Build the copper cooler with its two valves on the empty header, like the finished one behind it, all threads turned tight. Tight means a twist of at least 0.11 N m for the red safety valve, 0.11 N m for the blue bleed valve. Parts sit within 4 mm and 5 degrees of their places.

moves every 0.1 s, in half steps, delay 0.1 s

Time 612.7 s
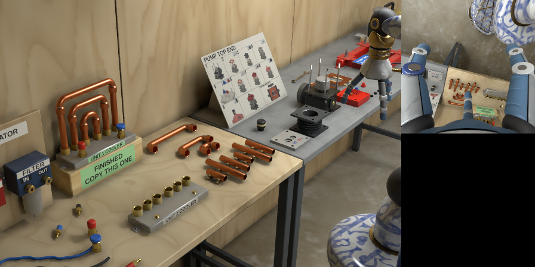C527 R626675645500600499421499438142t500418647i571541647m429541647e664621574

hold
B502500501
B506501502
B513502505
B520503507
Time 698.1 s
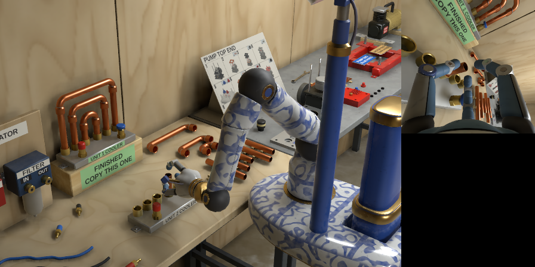C527 R476728632447522582564448556038t500471646i522512646m476513646e536639599

R483470547461482488500t500495500
R482482560456480488500
R490494571455478489500
R501502585453478487500
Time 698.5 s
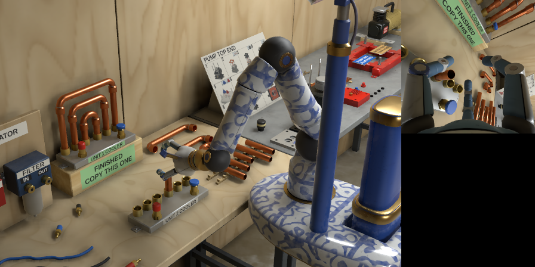C527 R473722641441548565552462576061t500461646i533519646m467519646e551624617

R520506592457480485500
R542508592461482485500
R554506579468486485500
R555506562478490485500
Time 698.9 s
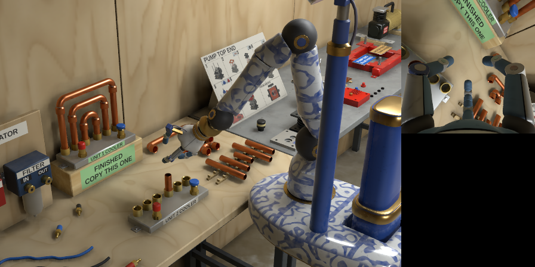C527 R477724660439571536536485592062t500461646i533520646m466519646e567618632

R548506547485492488500
R550504544488494489500
R570506552489494483500
R586510558489492476500
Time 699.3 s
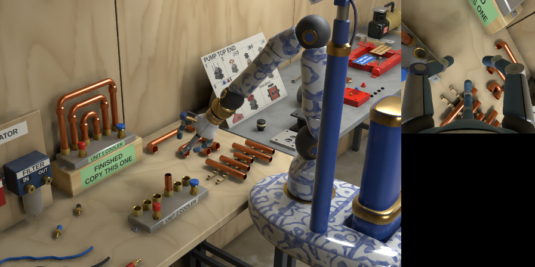C527 R489725671444580521529495596062t500461646i533520646m466519646e577616636

R590516560490492471500
R586522558491492468500
R582528559490494463500
R580534560487494458500
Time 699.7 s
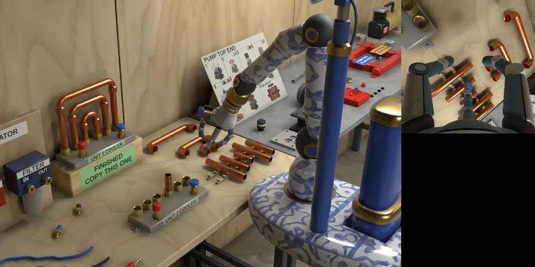C527 R508728683459591511522498598062t500461646i533520646m466519646e580616637

R571540556485496455500
R564546554483498452500
R556550549481500450500
R545544540483500456500
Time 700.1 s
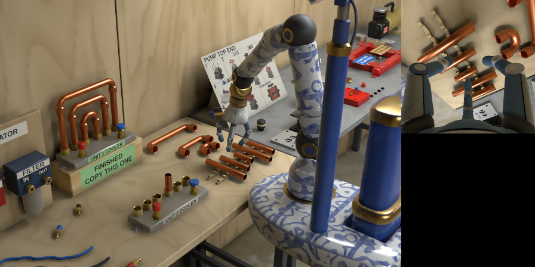C527 R526736695491600498518503598062t500461646i533520646m466519646e565619646

R523524521491500475500
R506508506
hold
hold
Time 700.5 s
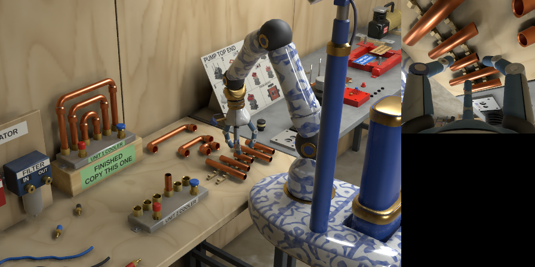C527 R533742700511599490519508598062t500461646i533520646m466519646e552625653

hold
R499516498t500501500m501500500
R497534499500498500500t500505500i496498500m504498500
R496538501
